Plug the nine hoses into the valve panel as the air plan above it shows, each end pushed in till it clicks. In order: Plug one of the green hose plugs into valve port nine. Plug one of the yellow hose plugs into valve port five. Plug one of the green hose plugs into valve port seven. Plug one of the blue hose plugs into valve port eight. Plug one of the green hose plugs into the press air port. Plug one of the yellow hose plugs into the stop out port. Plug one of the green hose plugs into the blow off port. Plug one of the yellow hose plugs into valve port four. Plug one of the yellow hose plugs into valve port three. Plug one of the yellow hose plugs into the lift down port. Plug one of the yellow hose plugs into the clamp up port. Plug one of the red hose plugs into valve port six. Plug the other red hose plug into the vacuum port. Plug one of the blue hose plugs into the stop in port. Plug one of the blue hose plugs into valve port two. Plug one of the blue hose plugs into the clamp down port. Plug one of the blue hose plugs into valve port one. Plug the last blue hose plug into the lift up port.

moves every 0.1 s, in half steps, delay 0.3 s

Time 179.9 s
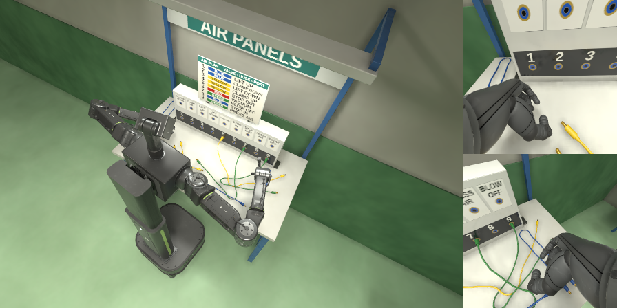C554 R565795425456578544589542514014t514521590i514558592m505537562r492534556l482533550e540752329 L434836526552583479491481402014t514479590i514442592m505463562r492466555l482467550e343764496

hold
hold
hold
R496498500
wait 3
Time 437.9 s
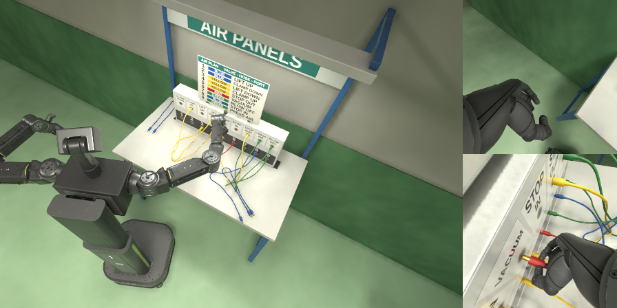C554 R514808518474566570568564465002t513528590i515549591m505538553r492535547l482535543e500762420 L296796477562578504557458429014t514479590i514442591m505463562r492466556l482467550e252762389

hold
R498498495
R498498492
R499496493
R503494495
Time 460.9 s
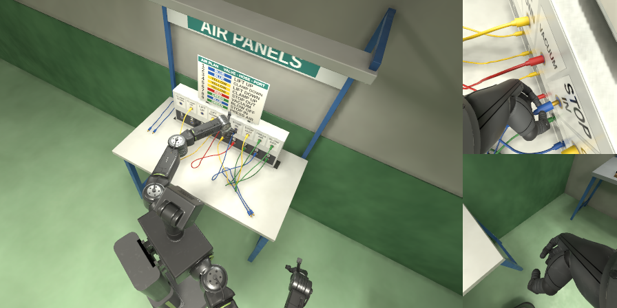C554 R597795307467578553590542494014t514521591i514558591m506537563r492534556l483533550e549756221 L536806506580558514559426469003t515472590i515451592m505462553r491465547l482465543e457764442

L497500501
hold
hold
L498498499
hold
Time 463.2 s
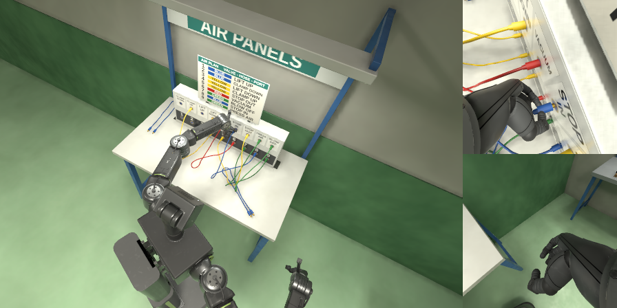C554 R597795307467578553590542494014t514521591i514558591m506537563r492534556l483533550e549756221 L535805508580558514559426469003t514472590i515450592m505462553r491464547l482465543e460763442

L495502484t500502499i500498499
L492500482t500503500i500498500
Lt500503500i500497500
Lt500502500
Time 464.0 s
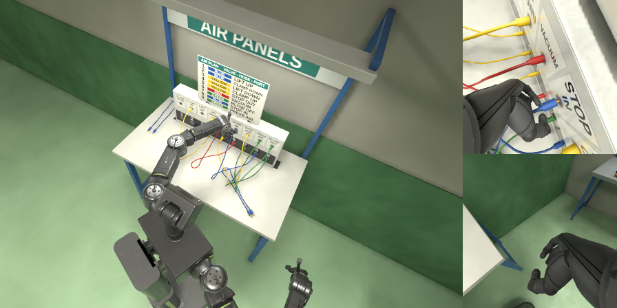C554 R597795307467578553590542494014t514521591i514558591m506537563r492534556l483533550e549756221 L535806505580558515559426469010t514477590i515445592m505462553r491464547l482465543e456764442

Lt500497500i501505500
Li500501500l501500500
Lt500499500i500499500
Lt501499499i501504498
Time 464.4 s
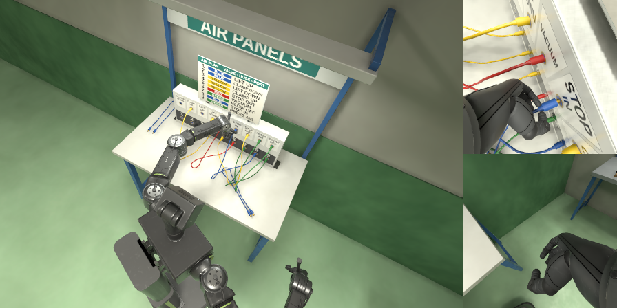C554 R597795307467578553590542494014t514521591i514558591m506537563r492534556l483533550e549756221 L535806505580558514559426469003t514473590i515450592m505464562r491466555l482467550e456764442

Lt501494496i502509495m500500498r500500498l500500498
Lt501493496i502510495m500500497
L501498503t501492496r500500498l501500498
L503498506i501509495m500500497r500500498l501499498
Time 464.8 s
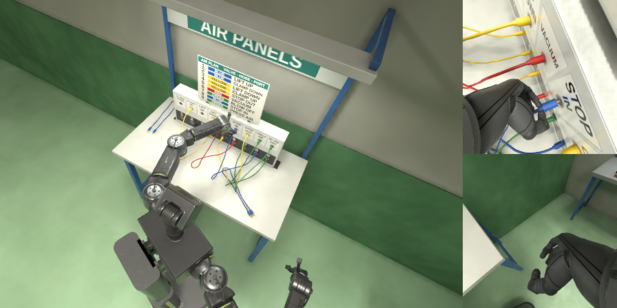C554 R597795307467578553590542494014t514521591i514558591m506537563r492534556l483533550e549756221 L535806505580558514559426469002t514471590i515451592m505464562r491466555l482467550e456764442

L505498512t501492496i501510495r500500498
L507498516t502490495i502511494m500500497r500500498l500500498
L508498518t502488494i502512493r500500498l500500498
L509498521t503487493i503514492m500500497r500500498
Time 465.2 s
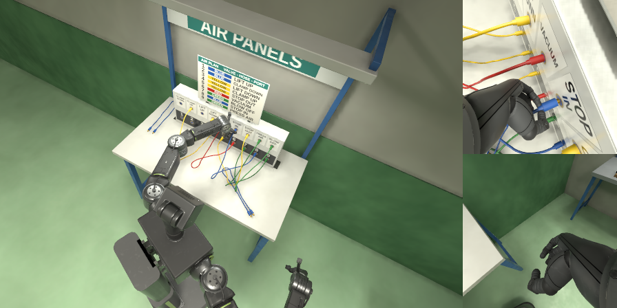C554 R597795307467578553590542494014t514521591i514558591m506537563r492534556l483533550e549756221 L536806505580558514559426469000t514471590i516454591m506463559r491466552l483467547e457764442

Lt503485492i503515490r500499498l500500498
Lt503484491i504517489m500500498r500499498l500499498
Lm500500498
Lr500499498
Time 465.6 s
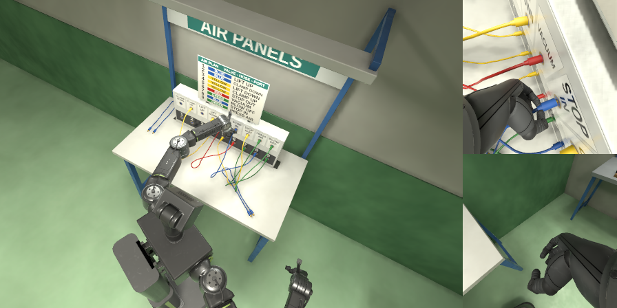C554 R597795306467578553590542494014t514521591i514558591m506537563r492534556l483533550e549756221 L536806506580558514559426469000t514469589i516454591m506463556r492466550l482467545e460764441

Lt503485491m500499499l500499499
hold
L499496511t503487492i503515490l500500501
L494494503t502496498i501505496m500501504r500500502l501501503
L488492500t501507501i499492500m500501507r500503505l501502505
L484488500t500511503i498488501m500501508r500501504l501502506
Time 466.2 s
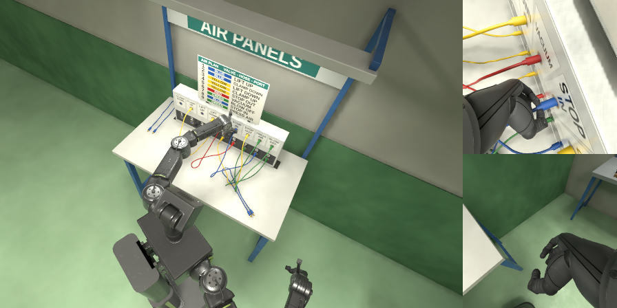C554 R597795306467578553590542494014t514521591i514558591m506537563r492534556l483533550e549756221 L537806506580558515560426469000t514468589i516454591m506462553r492464547l482465543e461764441

L477484501t500513503i498488501r500501503l500501504
L467480493500502500500t500507500i499493500m500500503r500500502
L459478479t500502499i500498500r500500502l500500501
L448478457t500499499i500501500r500500502
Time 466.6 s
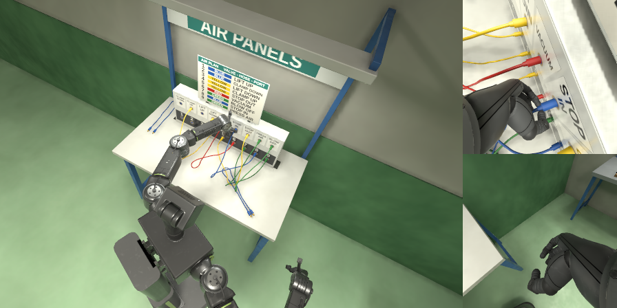C554 R598795307467578553590542494014t514521591i514558591m506537563r492534556l483533550e549756221 L536806507580558515559426469005t514473590i515448591m506463559r492466552l482467548e458764442

L442484435500504500500r500500502
L441488417502508501500e395492503
L451494408503518504500
L468498406506530510500
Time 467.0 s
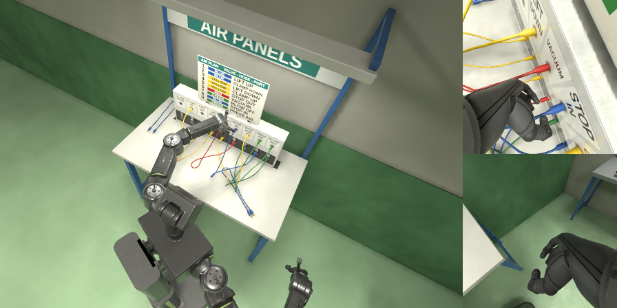C554 R597795307467578553590542494014t514521591i514558591m506537563r492534556l483533550e549756221 L530802504580558515559426468015t514480591i514441592m506463562r492466554l482467550e449763444

L486504407508544514500
L504506408514556517500
L514504405516564516500
L522502400521566516500
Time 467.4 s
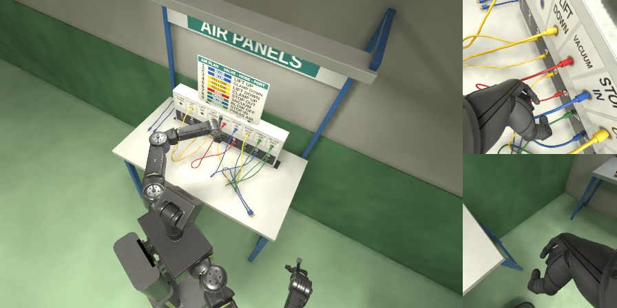C554 R597795307467578553590542494014t514521591i514558591m506537563r492534556l483533550e549756221 L522801489580559510558428462014t514479591i514442592m506463562r492466555l482467550e433762443

L525500395522566514500
L529498388523566513500e506496501
L533494381523568508500e512490502
L537492374524566507500e521494503
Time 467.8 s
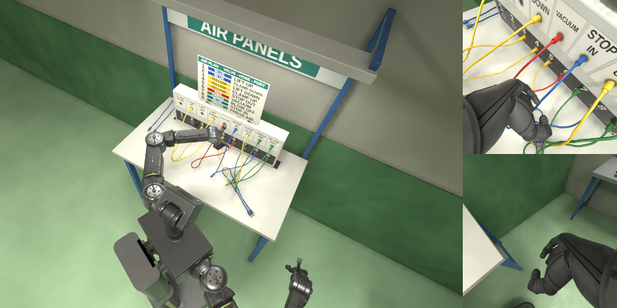C554 R597795307467578553590542494014t514521591i514558591m506537563r492534556l483533550e549756221 L523802473574567490547438437014t514479591i514442592m506463562r492466555l482467550e429762443

L539494368523566504500e528498504
L544494364524564502500
L547498363523564499500
L551504364523562497500
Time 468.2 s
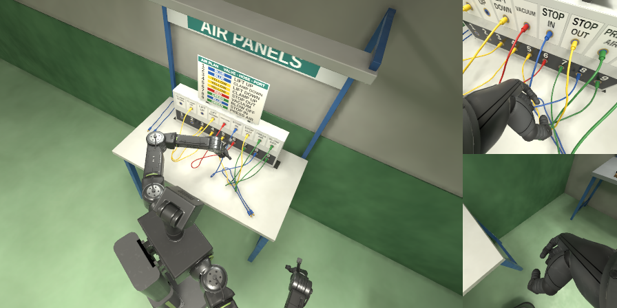C554 R597795307467578553590542494014t514521591i514558591m506537563r492534556l483533550e549756221 L529802453562574473522451416014t514479591i514442592m506463562r492466555l482467550e431761443

L553514365522560494500
L554526367521560491500e573514497
L553542376520560488500
L552560387520562488500
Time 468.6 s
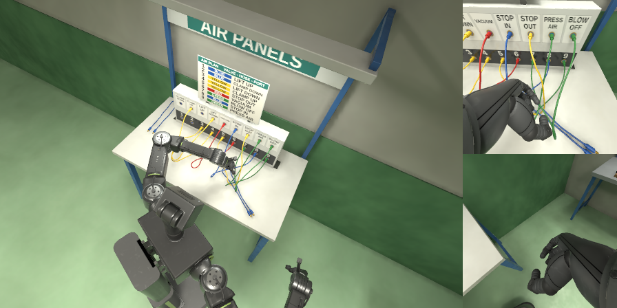C554 R597795307467578553590542494014t514521591i514558591m506537563r492534556l483533550e549756221 L536802430549579464489464407014t514479591i514442592m506463562r492466555l482467550e439762444

L549578401519560487500
L542594421515558485500
L535602442513552485500e529556484
L526602462511546485500e520552484
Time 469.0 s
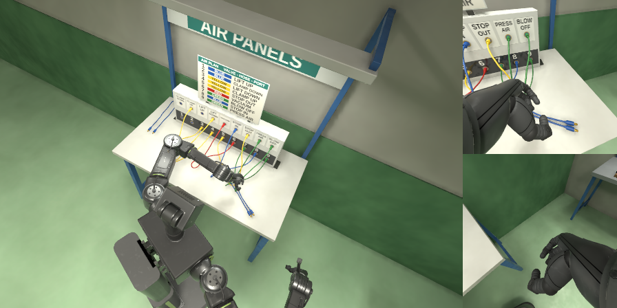C554 R597795307467578553590542494014t514521591i514558591m506537563r492534556l483533550e549757221 L546808408539582458455477414014t514479591i514442592m506463562r492466555l482467550e452765443

L520600477510540487500e513548485
L516598488507534488500e508546486
L511594497507530488500e506544485
L508590502504528489500e506540485
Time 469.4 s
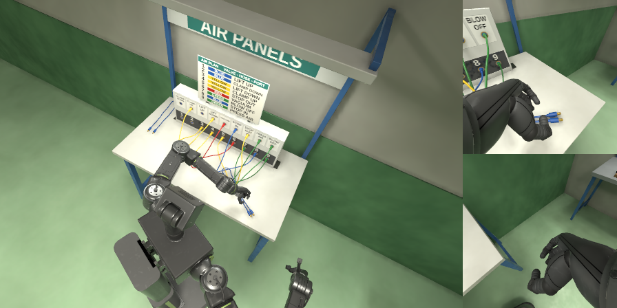C554 R598795307467578553590542494014t514521591i514558591m506537563r492534556l483533550e549756221 L553824396531583454429489431014t514479591i514442592m506463562r492466555l482467550e459774440

L504578505504524489500e505532487
L503560506502518492500e506524490
L500540504503512495500
hold
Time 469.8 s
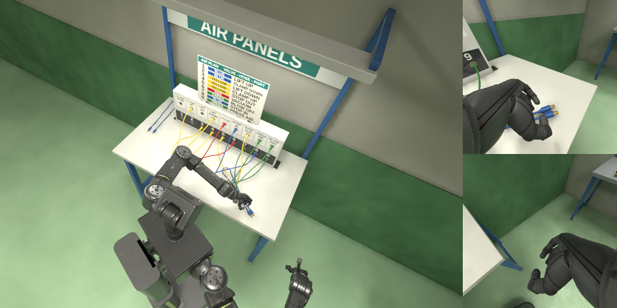C554 R598795307467578553590542494014t514521591i514558591m506537563r492534556l483533550e549756221 L556841394527583452416496446014t514479591i514442592m506463562r492466555l482467550e460782438

hold
hold
hold
L508508498501498498500
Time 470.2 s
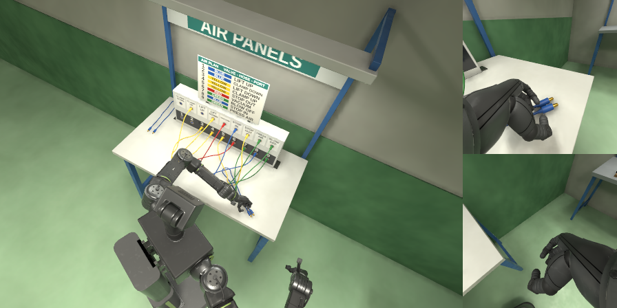C554 R598795307467578553590542494014t514521591i514558591m506537563r492534556l483533550e549756221 L556849395526583451411500454014t514479591i514442592m506463562r492466555l482467550e461785436

L517518491500498496500
L519528490
L515530490502500497500
L502528492502500497500
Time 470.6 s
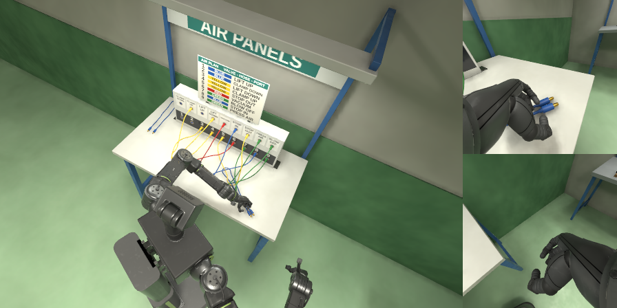C554 R597795307467578553590542494014t514521591i514558591m506537563r492534556l483533550e549756221 L557850395526583451411501454014t514479591i514442592m506463562r492466555l482467550e461786436

L490522490
L476514489
L468510487
L468512487499498502500
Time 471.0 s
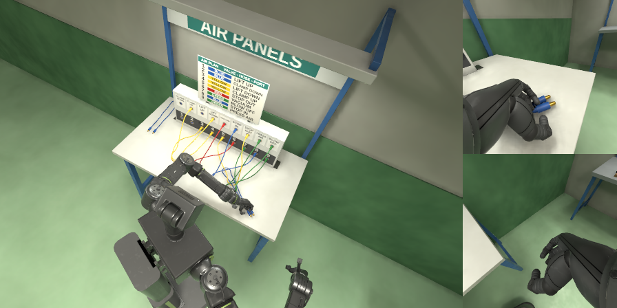C554 R598795307467578553590542494014t514521591i514558591m506537563r492534556l483533550e549756221 L560855393528583451411503454014t514479591i514442592m506463562r492466555l482467550e463791433

L475514491498498503500i499498502
L486516497496500507500
L495518502496500507500t500498500i499500503
L501514503t500495500i499502502
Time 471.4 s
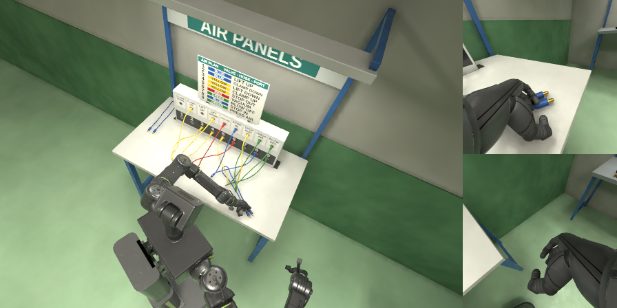C554 R597795307467578553590542494014t514521591i514558591m506537563r492534556l483533550e549756221 L556855391529583452412504454013t514479591i515444590m506463562r492466555l482467550e460794433

Li499502502
Lt500496500i499502503
Lt500497500i499501503
Li499501503
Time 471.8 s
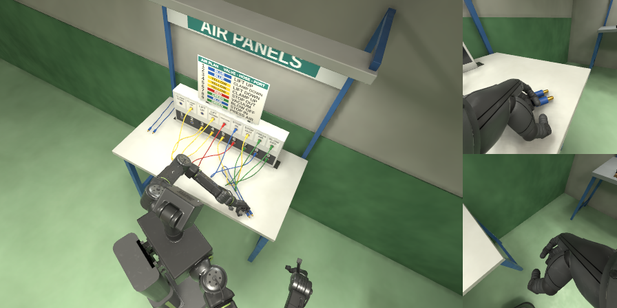C554 R597795307467578553590542494014t514521591i514558591m506537563r492534556l483533550e549756221 L555856391528583451411502454008t514476591i516448589m506463562r492466555l482467550e459793433

Lt500497500i499501503
Lt500496500i499501503
Lt501496500i500501503
Lt500496500i500501503
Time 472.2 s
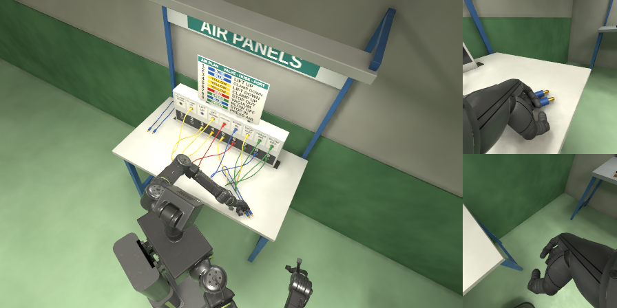C554 R597795307467578553590542494014t514521591i514558591m506537563r492534556l483533550e549756221 L555856391528583451411502453002t514472591i516453589m506463562r492466555l482467550e460793433

Lt500496499i500502502
Lt500495500i500502502
L497512498i500502501
L495504497t500495500i500502501
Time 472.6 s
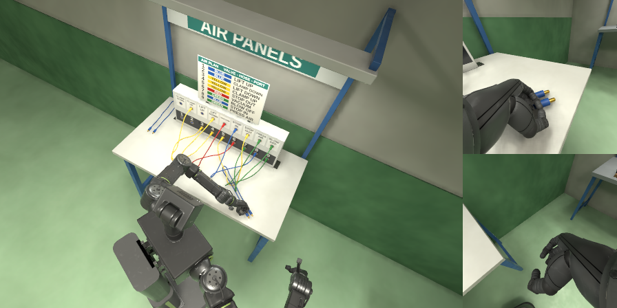C554 R597795307467578553590542494014t514521591i514558591m506537563r492534556l483533550e549756221 L555856391528583451412502453000t515468591i517457590m506463562r492466555l482467550e460793433

L496490495t500494499i500503500
L497470496498500503500t500493498
L497452496t501495496i500503498e507462516
L497448498t503487492i502510493m500500498r500500498l500500499
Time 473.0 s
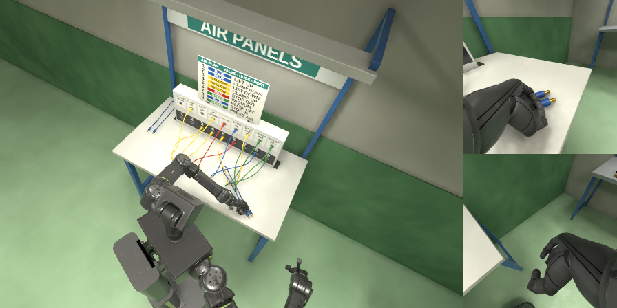C554 R597795307467578553590542494014t514521591i514558591m506537563r492534556l483533550e549756221 L555856391527583451412502453000t514466592i517457591m506463562r492466555l482467550e460793433

L496456500t502494496i501505497m500500497l501500498
L497472501t501494496i501505497r500500497
Lt501498498i501502498m500500497l501500498
Lr500500498
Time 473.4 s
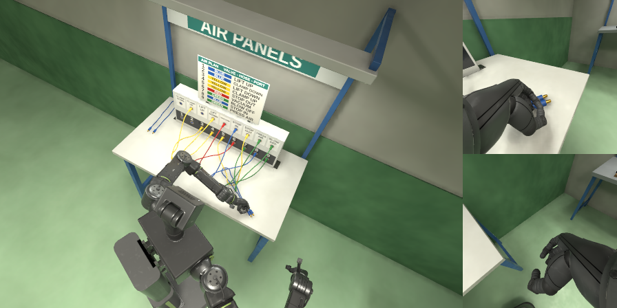C554 R598795307467578553590542494014t514521591i514558591m506537563r492534556l483533550e549756221 L555849390526583451412500453000t514464592i516457592m506463561r492466554l482467549e460788435

Lr500499499l500499499
Lt501497498r500499499
Ll500499499
L499500502t500499498i500501499
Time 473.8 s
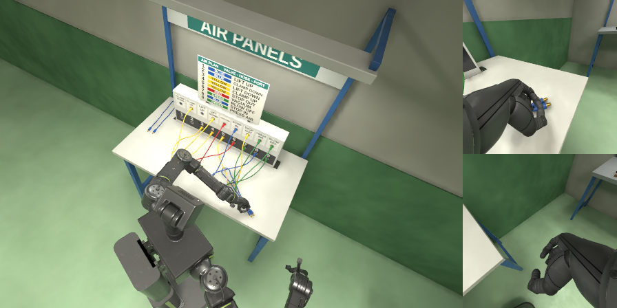C554 R598795307467578553590542494014t514521591i514558591m506537563r492534556l483533550e549756221 L555846391526583450412500453000t514465591i517456591m506463558r492465551l482467547e460786436

L501502507t500505499i500494500m500500502r500500501l500500501
L506504515t500513500i499486501m499500504r500500502
L510506524t500515501i498485501m499500504
L515506531500502500500t500511501m500500503r500500502l500500501
L517508535t500504500i498497500l500500501
L515506531r500500502l500500501
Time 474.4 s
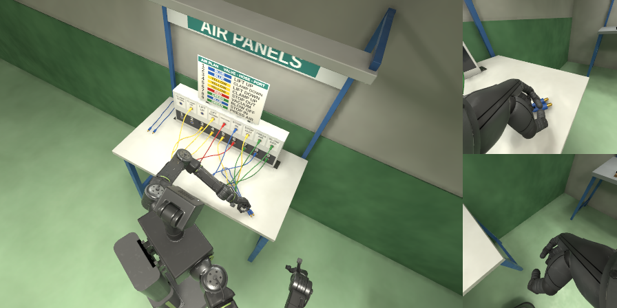C554 R598795307467578553590542494014t514521591i514558591m506537563r492534556l483533550e549756221 L555847392526583450412500453001t514470590i516450592m505463560r492465552l482466547e460786436

L511504525l500500501
L505502516r500501501
Lt500499500i500501500
Ll500501501
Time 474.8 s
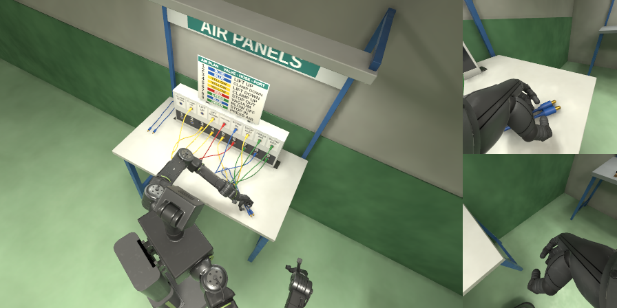C554 R598795307467578553590542494014t514521591i514558591m506537563r492534556l483533550e549756221 L558848397526583450411500454015t514480591i514441592m505464563r492465554l482466548e462784436

hold
hold
L501506489502500497500
L503514479503502495500
L504522468503502495500
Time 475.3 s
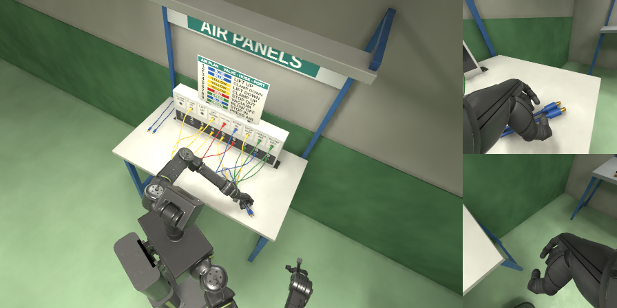C554 R597795307467578553590542494014t514521591i514558591m506537563r492534556l483533550e549756221 L559849399526583450411500454014t514479591i514442592m505464563r492466555l482467550e463783437

L502526467503502495500
L499528477
L494526485
L487520490501500498500
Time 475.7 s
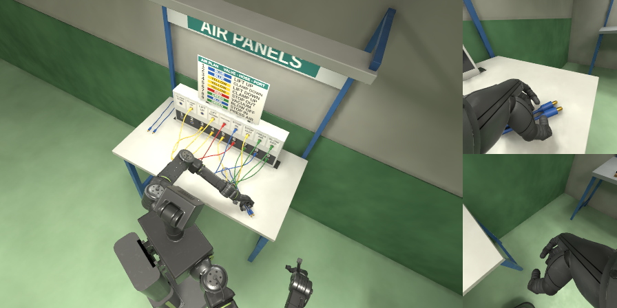C554 R598795307467578553590542494014t514521591i514558591m506537563r492534556l483533550e549756221 L560851396527583451411502455014t514479591i514442592m505464563r492466555l482467550e463787435

L478514490
L470510488
L465512485e480508503
L472512489498500503500e487504502
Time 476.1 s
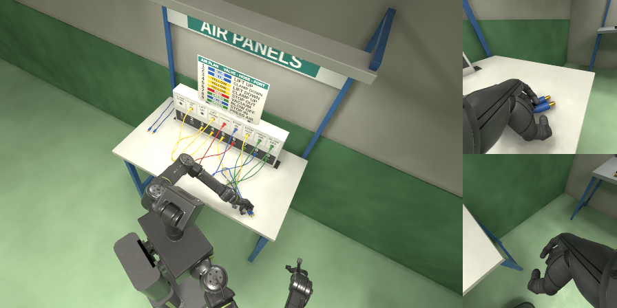C554 R598795307467578553590542494014t514521591i514558591m506537563r492534556l483533550e549756221 L560855393528583452411504455014t514479591i514442592m505464563r492466555l482467550e463792433

L481514494497500505500i499498502e496498503
L489516499496500507500i498497502
L496518503498500508500t500498500i499499503
L502514505t501495499i500501503
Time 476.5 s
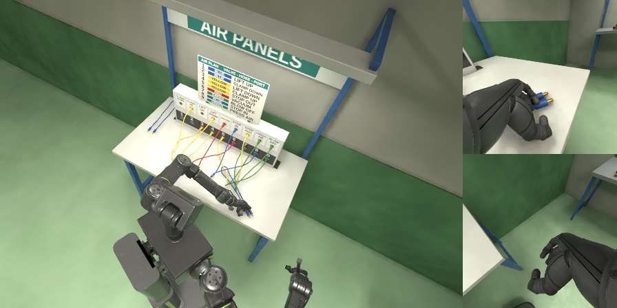C554 R597795307467578553590542494014t514521591i514558591m506537563r492534556l483533550e549756221 L555855391529583452411505455013t514479591i515444590m505464563r492466555l482467550e459793433

L500514504
L497514501498500503500t500496500i499501504
L496512500t500497500i499501504
Lt500497500
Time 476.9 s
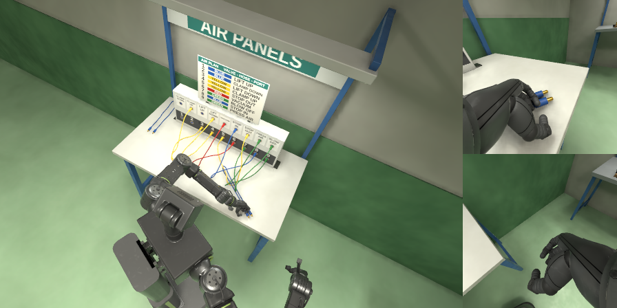C554 R597795307467578553590542494014t514521591i514558591m506537563r492534556l483533550e549756221 L555856390526583451410502456009t514477591i516449588m505464563r492466555l482467550e460792433

L496514500t500497500i499501503
Lt500496500i499501503
Lt500496500i499500504
Lt500496500i499500504
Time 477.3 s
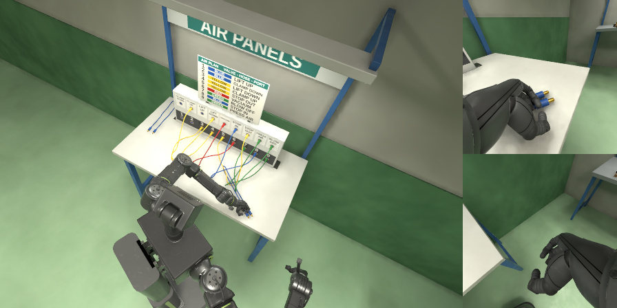C554 R597795307467578553590542494014t514521591i514558591m506537563r492534556l483533550e549756221 L555856391526583451410502456002t515472590i516453589m505464563r492467555l482467550e460792433

Lt500496500i499501503
Lt500495500i500501502
L496512500i500501502
L496504500t500494499i500501501
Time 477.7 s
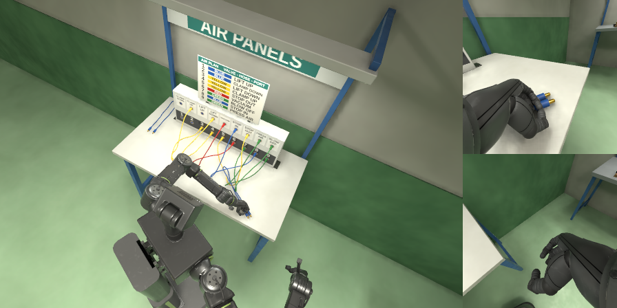C554 R597795307467578553590542494014t514521591i514558591m506537563r492534556l483533550e549756221 L555856391526583451410502456000t515468591i517458589m505464563r492466555l482467550e461792433

L497492498t500493499i500502501
L497472498i500503500
L497452498t501497497i500501500
L497446498t502490493i501507495m500500499r500500499l501500499
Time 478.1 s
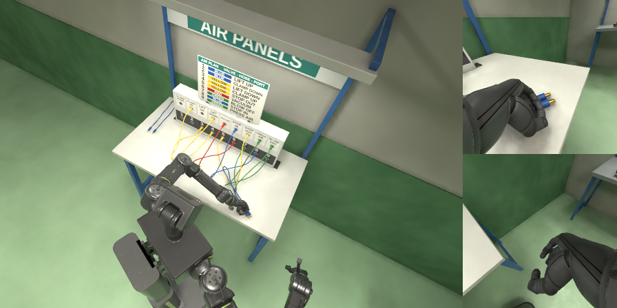C554 R597795307467578553590542494014t514521591i514558591m506537563r492534556l483533550e549756221 L555856391526583451410502456000t514467592i517458590m505464563r492466555l482467550e460792434

L497454498t503483488i503514490m500500497r500500498l501500498
L496474500t504481487i503516488r500500497
L497486501t503487491i501512491m500500497l501500498
Lt503493495i501507495m500500497r500500498l501500498
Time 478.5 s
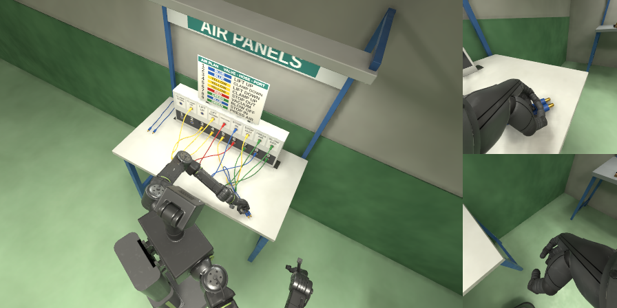C554 R598795307467578553590542494014t514521591i514558591m506537563r492534556l483533550e549756221 L555850391525583451411501455000t514465592i517457592m505463562r492466555l482467550e460788435

Lt503496497i501504497r500500498l500500498
Lt502499499i501501499m500500497r500500498l500500498
Lr500500498
Lt502498498l500499499
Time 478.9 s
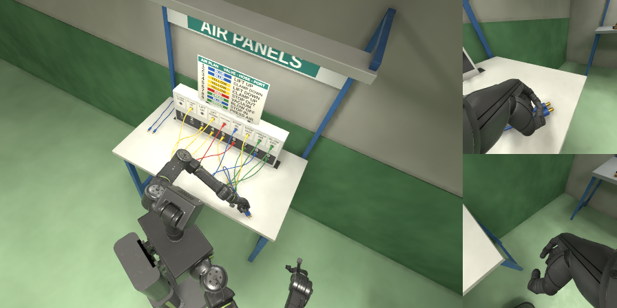C554 R598795307467578553590542494014t514521591i514558591m506537563r492534556l483533550e549756221 L555846390525583451410500455000t512464591i516457592m506463558r492467552l483467547e460786436

L501502503t501502499i500497500m500500501r500499501l500499501
L502502508t501510501i499489501m500500504r500500503l500500501
L507502516t500515500i498485501m500500505l500501504
L511504522t500513500i498487500m500500505
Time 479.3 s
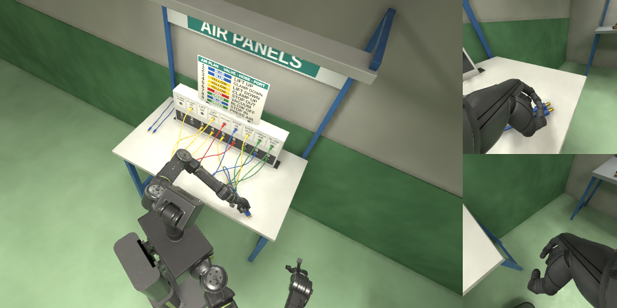C554 R597795307467578553590542494014t514521591i514558591m506537563r492534556l483533550e549756221 L555846390525583451410500455000t513465591i517457592m506463556r492467550l482467545e460786436

L515506527i499494499r500500502l500500503
L516506529i499498499
L516506529t500500499i499500500
L515506527498500499500t500499500r499500501
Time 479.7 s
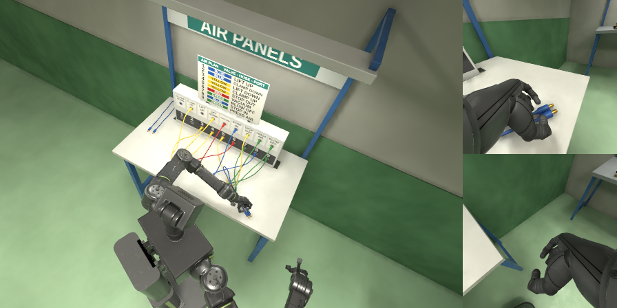C554 R597795307467578553590542494014t514521591i514558591m506537563r492534556l483533550e549756221 L556847393525583450410500456014t514479591i515441592m506464561r492467553l482468549e461786436

L511504522i500501500
L507502516e513486501
Li500501500r500499501e508486502
hold
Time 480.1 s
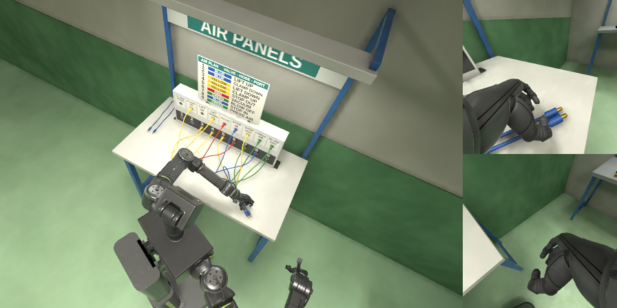C554 R598795307467578553590542494014t514521591i514558591m506537563r492534556l483533550e549756221 L559848398525583450410500456015t514480590i514441592m506463562r492467555l482467550e463784436

hold
hold
L504508493495496513500
L513518485488492525500
